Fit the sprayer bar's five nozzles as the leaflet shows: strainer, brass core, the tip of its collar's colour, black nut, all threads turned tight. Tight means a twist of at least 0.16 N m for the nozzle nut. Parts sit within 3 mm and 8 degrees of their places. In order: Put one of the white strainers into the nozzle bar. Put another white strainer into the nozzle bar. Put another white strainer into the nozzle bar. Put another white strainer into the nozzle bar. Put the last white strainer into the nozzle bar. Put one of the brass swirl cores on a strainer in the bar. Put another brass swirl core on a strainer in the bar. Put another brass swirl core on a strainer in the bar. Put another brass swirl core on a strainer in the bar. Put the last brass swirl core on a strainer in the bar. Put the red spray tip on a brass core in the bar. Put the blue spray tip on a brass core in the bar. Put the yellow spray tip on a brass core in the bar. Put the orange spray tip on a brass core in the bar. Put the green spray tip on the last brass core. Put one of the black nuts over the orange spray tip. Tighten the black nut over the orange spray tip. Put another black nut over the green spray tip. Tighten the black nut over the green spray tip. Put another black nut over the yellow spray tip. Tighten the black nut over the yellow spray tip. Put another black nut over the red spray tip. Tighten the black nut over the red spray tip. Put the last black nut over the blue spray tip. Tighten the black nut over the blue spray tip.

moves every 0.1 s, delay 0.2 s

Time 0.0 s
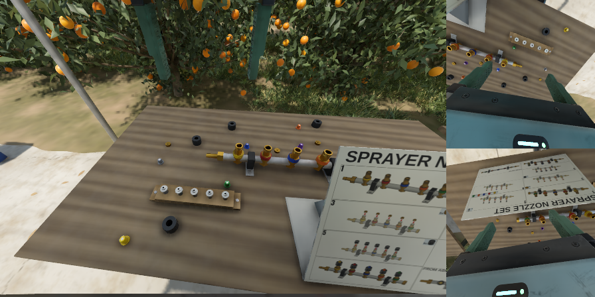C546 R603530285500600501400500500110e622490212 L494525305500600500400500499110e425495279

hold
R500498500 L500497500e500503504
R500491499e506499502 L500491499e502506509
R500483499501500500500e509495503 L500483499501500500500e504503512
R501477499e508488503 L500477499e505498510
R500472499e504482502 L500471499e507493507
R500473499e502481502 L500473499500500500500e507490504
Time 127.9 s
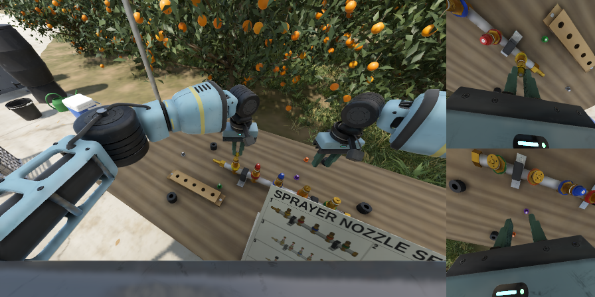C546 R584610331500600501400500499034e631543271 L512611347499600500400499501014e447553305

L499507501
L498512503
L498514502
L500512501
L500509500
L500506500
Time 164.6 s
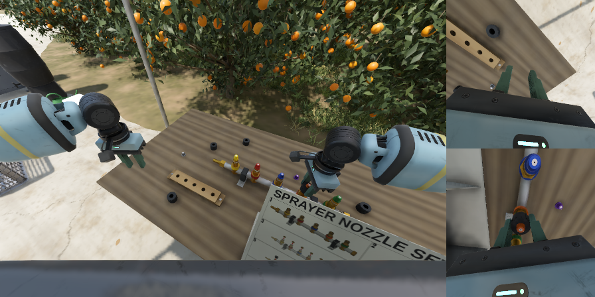C546 R570625315499600500517500599034e632556269 L423609329500600499400500500034e371551274

R500500500500500500500
hold
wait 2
R500500500500500500511
hold
hold
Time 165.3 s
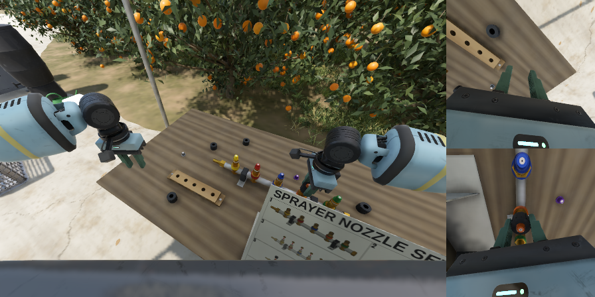C546 R570625315499600500525500597034e632557269 L423609329500600499400500500034e371551274

hold
hold
R500500501500486500500
R501500501500464500500
R501500501500449500500
R501500501500445500500e500496501
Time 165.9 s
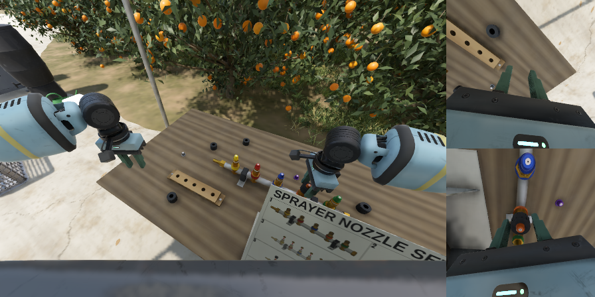C546 R570625315499600500518500598045e632557269 L423609329500600499400500500034e371551274

R500500500500445500500
R500499500500445500500
R500500500500445500500
R500500500500445500500e499497501
R500500500500445500500
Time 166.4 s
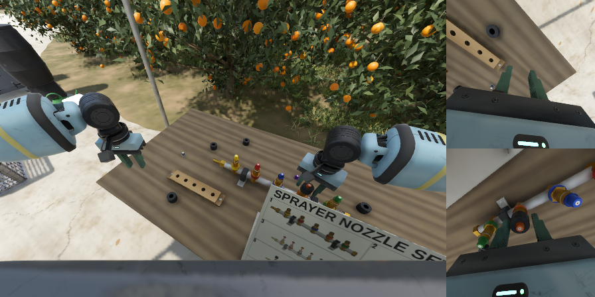C546 R571624315499600500421499562045e632556269 L423609329500600499400500500034e371551273

R500499500500445500500
R500501500500445500500e500497501
R500500500500444500500
R500500500500444500500
R499500500500445500500
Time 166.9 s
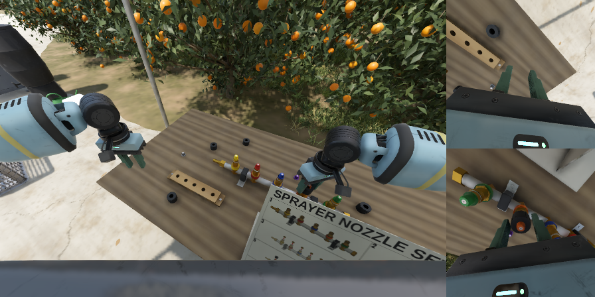C546 R571625315500600501406500465045e632555270 L423609329500600499400500500034e371551273

R500500500500445500500e499497501
R500500500500445500500
R500500500500445500500
R500500500500445500500e499498501
R500499500500445500500
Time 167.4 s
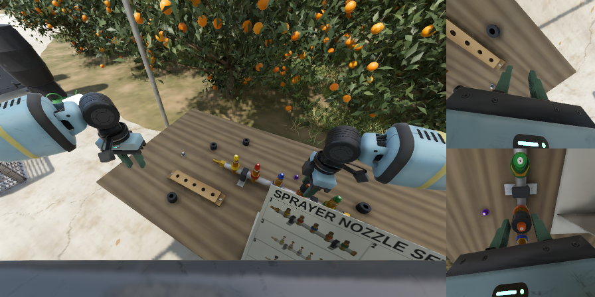C546 R571625316499600501481501402045e632554270 L423609329500600499400500500034e371551274

R500500500500445500500
R500501500500445500500e500497501
R500500500500445500500
R500499500500450500500
R500499500500459500500
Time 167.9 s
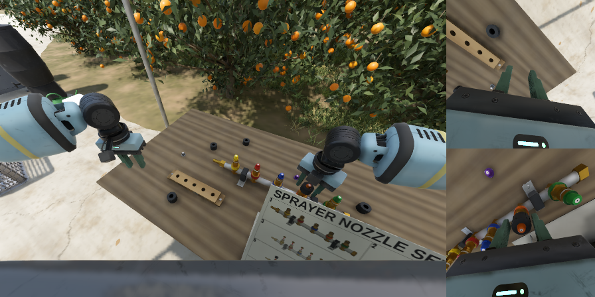C546 R571625315499600501573501432045e631553270 L423609329500600499400500500034e371551273

R500500500500474500500
R500501500500489500500
R500500500500497500500
hold
R500500500500500500479
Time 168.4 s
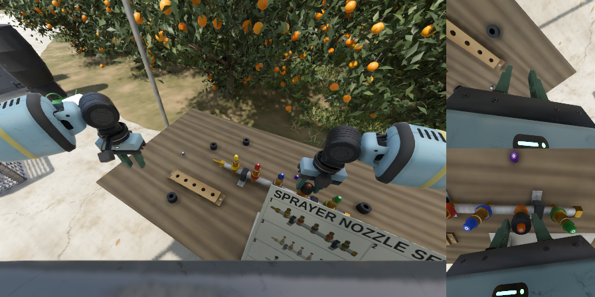C546 R571624315499600501597501477045e632553270 L423609329500600499400500500034e371551273

hold
hold
hold
hold
R500500500500515500500
R500500500500537500500e500498500
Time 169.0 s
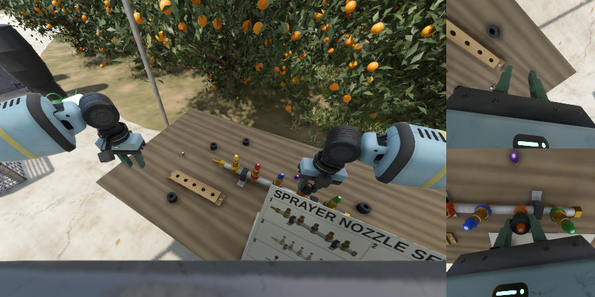C546 R571624315500600500597501478034e631553270 L423609329500600499400500500034e371551273

R499500500500550500500
R499500501500554500500
R499500501500555500500
R499500501500555500500e500500500
R499500501500555500500
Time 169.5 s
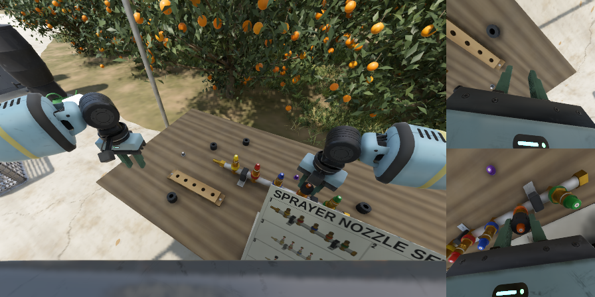C546 R571624315500600500564500423034e631553270 L423609329500600499400500500034e370551274

R499500501500556500500
R499500502500556500500
R498500502500555500500e499499502
R499500502500555500500
R499500503500555500500
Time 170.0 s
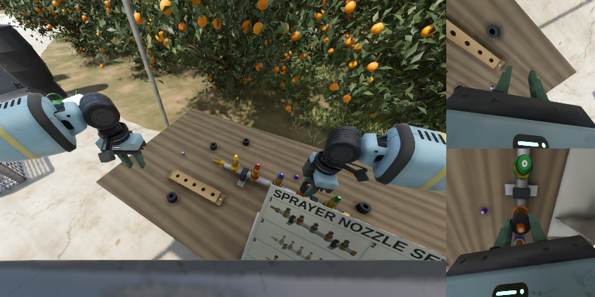C546 R571625315499600500468500405034e632554270 L423609329500600499400500500034e371551274

R499500503500556500500
R499500503501556500500
R499500503501555500500e500500500
R500500503501555500500
R500500503501556500500
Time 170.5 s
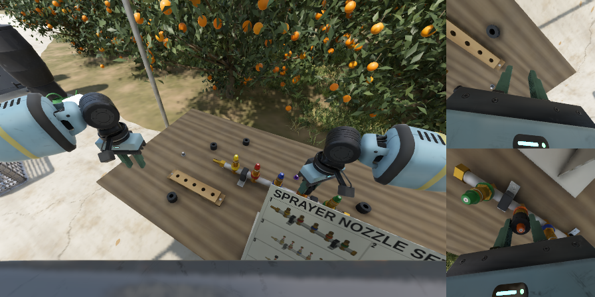C546 R571625315499600500403499478034e632555270 L423609329500600499400500500034e371551274

R500500503500556500500
R500500503500555500500e499500501
R501500503501555499500
R501500503501556499500
R501500503500556499500
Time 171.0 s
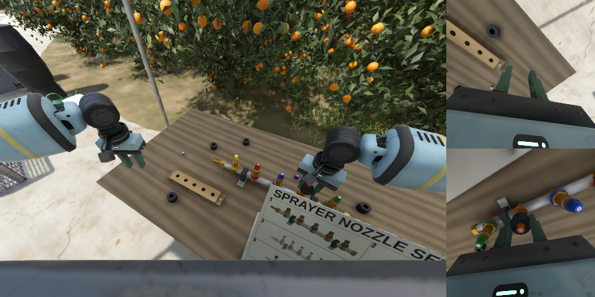C546 R570625315499600500430499571034e632556270 L423609329500600499400500500034e371551274

R501500502500550500500e499500501
R501500502500541499500
R501500502500527499500
hold
hold
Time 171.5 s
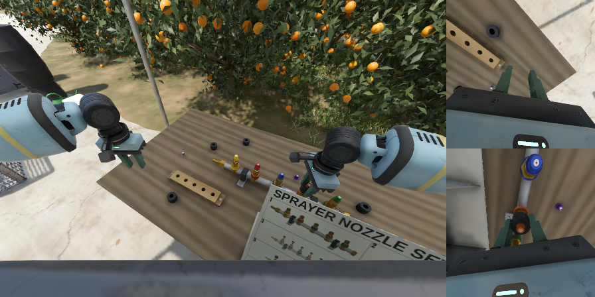C546 R570625315499600500515500599034e632557269 L423609329500600499400500500034e371551274

R500500500500500500500
hold
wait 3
R500500500500500500511
hold
hold
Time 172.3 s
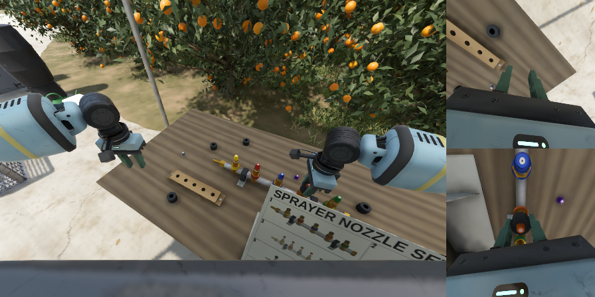C546 R570625315499600500525500597034e632557269 L423609329500600499400500500034e371551274

hold
R500500501500490500500
R501500501500468500500
R501500501500451500500
R501500501500446500500e500496501
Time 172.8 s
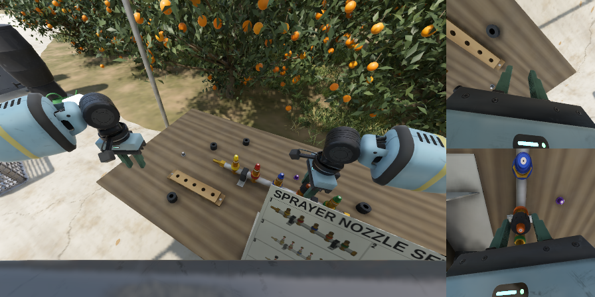C546 R570625315499600500520500598045e632557269 L423609329500600499400500500034e371551274

R500500500500445500500
R500499500500445500500
R500499500500445500500
R500500500500445500500e500496500
R500500500500445500500
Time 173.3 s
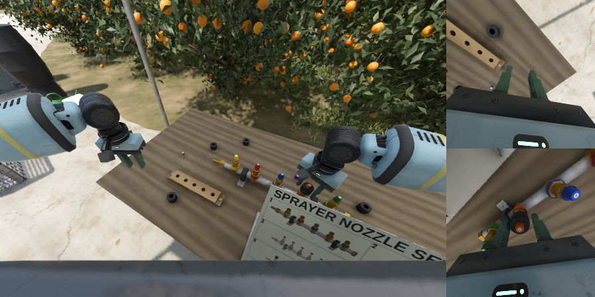C546 R571625315499600500431499572045e632556269 L423609329500600499400500500034e371551273

R500500501500445500500
R500501500500445500500
R500500500500445500500e500496501
R500500499500444500500
R500500500500444500500
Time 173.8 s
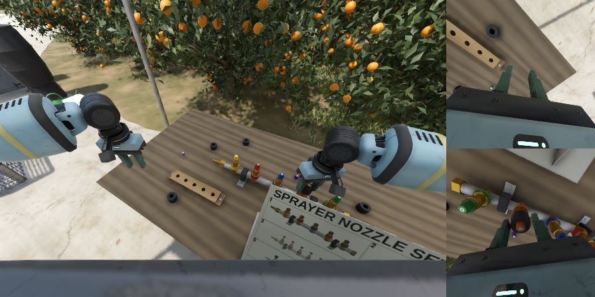C546 R571625316499600501402499479045e632556270 L423609329500600499400500500034e371551274

R500500500500445500500
R500500500500445500500e499497501
R500500500500445500500
R500500500500445500500
R500501500500445500500e500497501
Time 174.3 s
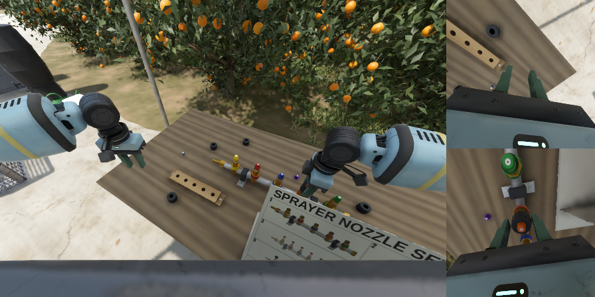C546 R571625315499600501467500406045e632554270 L423609329500600499400500500034e371551274

R500500500500445500500
R500499500500445500500
R500499500500445500500
R500500500500449500500e499497501
R500500500500457500500
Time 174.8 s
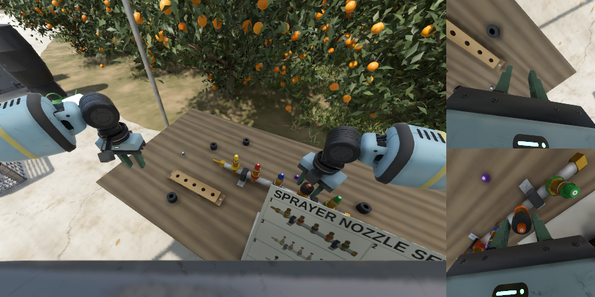C546 R571625315499600500563501422045e632553270 L423609329500600499400500500034e371551273

R500500500500470500500
R500501500500486500500
hold
hold
R500500500500500500479
